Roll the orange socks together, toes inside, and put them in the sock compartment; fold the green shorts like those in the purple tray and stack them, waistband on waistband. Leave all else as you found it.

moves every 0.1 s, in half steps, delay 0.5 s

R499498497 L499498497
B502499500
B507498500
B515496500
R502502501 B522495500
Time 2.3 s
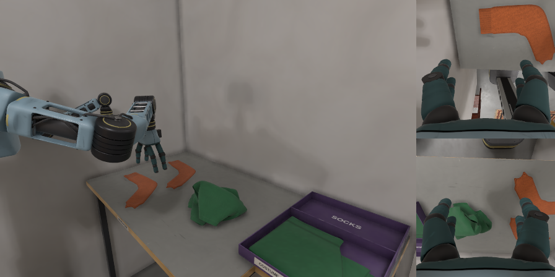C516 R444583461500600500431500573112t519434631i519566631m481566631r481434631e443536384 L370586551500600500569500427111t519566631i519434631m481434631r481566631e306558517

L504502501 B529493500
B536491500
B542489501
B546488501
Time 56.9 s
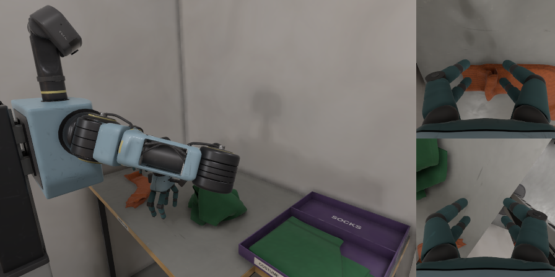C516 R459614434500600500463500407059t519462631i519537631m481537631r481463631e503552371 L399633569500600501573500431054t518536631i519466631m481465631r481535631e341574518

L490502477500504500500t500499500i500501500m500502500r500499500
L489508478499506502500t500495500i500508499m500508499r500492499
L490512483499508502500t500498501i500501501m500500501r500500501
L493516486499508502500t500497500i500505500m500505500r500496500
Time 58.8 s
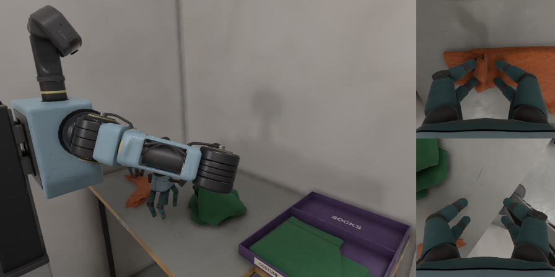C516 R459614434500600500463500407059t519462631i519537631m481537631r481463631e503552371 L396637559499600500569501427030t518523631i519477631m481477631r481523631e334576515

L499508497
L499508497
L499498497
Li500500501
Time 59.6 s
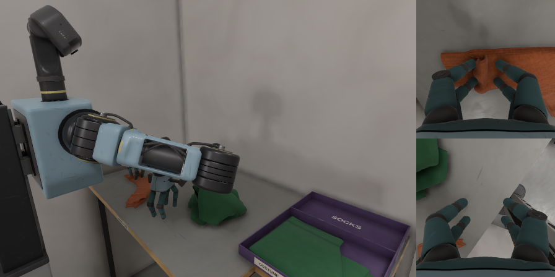C516 R459614434500600501463500407059t519462631i519537631m481537631r481463631e503552371 L396639559499600501569501427030t518523631i519477631m481477631r481523631e334576515

Lt500500501
L498502499
Li500501500
Lt500499500r500501500
hold
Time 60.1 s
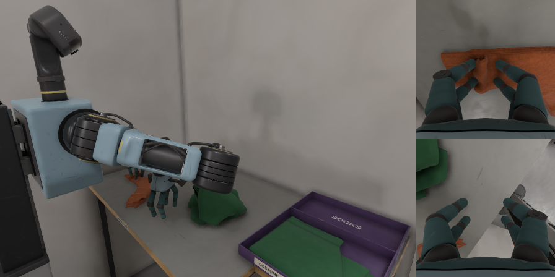C516 R459614434500600500463500407059t519462631i519537631m481537631r481463631e503552371 L396638559499600500569501427030t518523632i519477632m481477631r481523631e334576515

L498504499
L497504501t501502499i500498499m500498500r500502499
L497502503m500497500r500503500
L495502502t500504499i500495499m500495500r500505500
L495502502t500504500i500495500m500495500
L495502502t500505500i500494500m500493500r500506500
L495502502t500505500i500497501
L495502502t500506500i500497501m500494500r500506500
L495502502t500505500m500495499r500506500
L495502502t500506500i500496500m500494499r500507500
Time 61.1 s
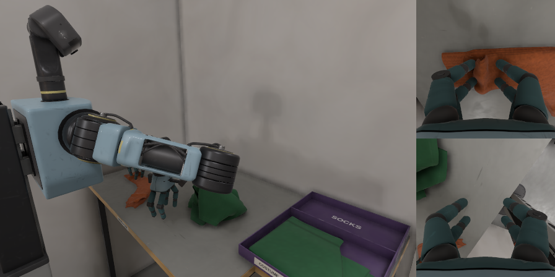C516 R459614434500600500463500407059t519462631i519537631m481537631r481463631e503552371 L396639560499600500569501427033t519525631i519476630m481475631r481525631e334576515

L495502502i500496500m500495500
L495502502t499506501i500493500m500497501r500507501
L495502502500500500500m500500501
L495504502t500506501i500492500m500500501r500507501
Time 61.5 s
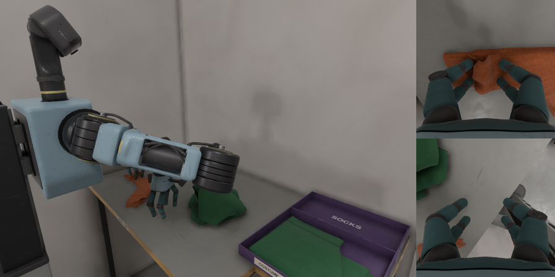C516 R459614434500600500463500407059t519462631i519537631m481537631r481463631e503552371 L395639560499600500569501427042t519530630i519471631m481469631r481530631e334576515

L495504502
L495504502t500505500i500493500m500497500r500507500
L495502502m500496500
L497502503t500505500i500494500m500493500r500507500
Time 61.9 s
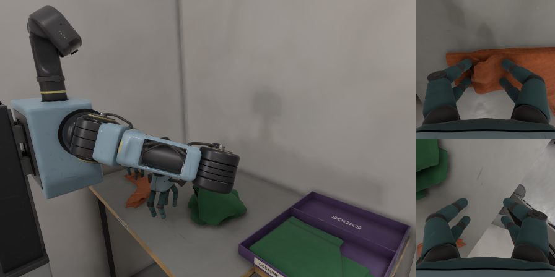C516 R459614434500600500463500407059t519462631i519537631m481537631r481463631e503552371 L394639561499600500569501427050t519535630i519468631m481464631r481535630e334576515

L495502502
L495504502t500505499i500495499m500492499r500506499
hold
L495502502t500505500i500496500m500493499r500506500
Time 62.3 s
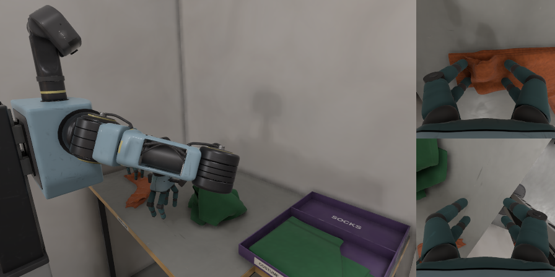C516 R459614434500600501463500407059t519462631i519537631m481537631r481463631e503552371 L394639562500600500569500427062t519539631i519461631m481465631r481539631e334576515

Lm500496500r500504500
L497502503t500504500i500496500m500499500r500505500
hold
Lr500503500
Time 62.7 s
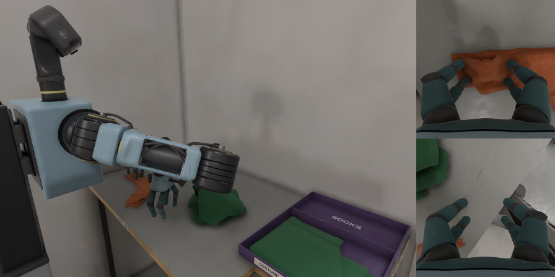C516 R459614434500600500463500407059t519462631i519537631m481537631r481463631e503552371 L393639563500600500569500428071t518543631i519456631m481459631r481544631e333575515

L499502497t500496501i500505501m500506501r500494501
Lt500491501i500513501m500512501r500486501
Lt500487501i500519500m500518500r500480500
L498504499t500489500m500514499
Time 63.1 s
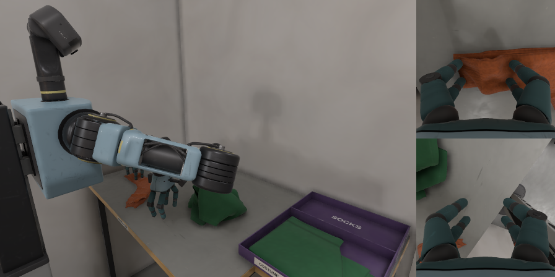C516 R459614434500600500463500407059t519462631i519537631m481537631r481463631e503552371 L393639563500600500569500428078t518547631i519453631m481454631r481547631e333575515

Lt500491499i500510499
Lt500492499i500506499m500506499r500492499
hold
Lt500496500i500502500m500502500r500497500
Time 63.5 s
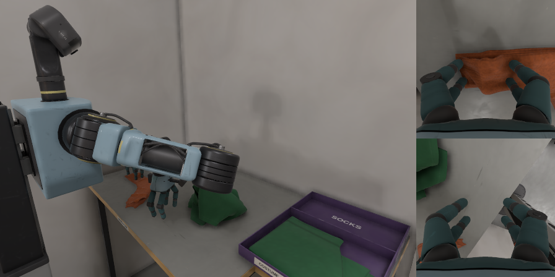C516 R459614434500600501463500407059t519462631i519537631m481537631r481463631e503552371 L393639563500600500569500427073t518545631i519456631m481458631r481545631e333575515

Lt500497500r500498500
hold
L498496499t500500501i500499500m500498500r500500501
L498486499t500503501i500495501m500494501r500504501
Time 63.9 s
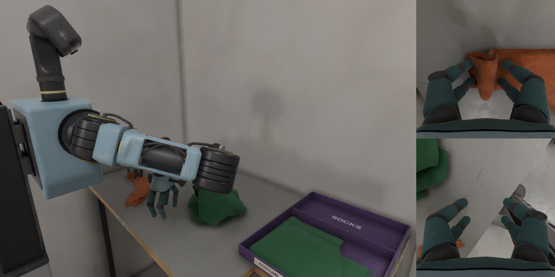C516 R459614434500600501463500407059t519462631i519537631m481537631r481463631e503552371 L393639563500600500569500427046t518533631i519471631m481472630r481530631e333575515

L498476499t500505501i500493501m500492501r500506501
L496468500t500504500r500505500
L495462502t500502500i500497500m500497500
L491460505t500499500i500501500m500501500r500499500
L490464509i500501500m500501500r500499500
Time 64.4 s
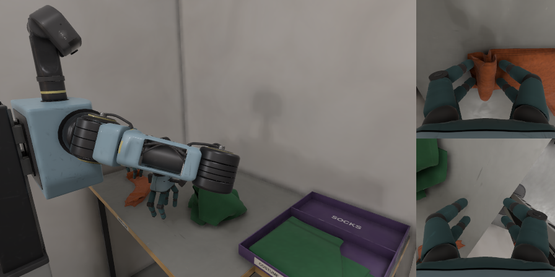C516 R459614434500600501463500407059t519462631i519537631m481537631r481463631e503552371 L393639563500600500569500427041t518530631i519473630m481473630r481529631e333575515

L487472510t500495500i500504500m500504500r500496500
L483484515t500493498i500510498m500510498r500490498
L480492518t500496500i500504500m500504500r500497500
L477498521t500495499i500507499m500507499r500493499
